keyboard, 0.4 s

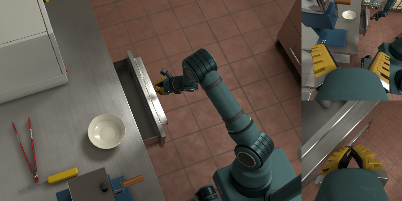R 80 1643 852, -67 70 24, 33 -1 94, 0. L 129 1266 108, -37 52 77, 92 10 38, 87. Camera 1747, 2 90 43, 100 -3 0

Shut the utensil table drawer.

R> a66 s25 q2
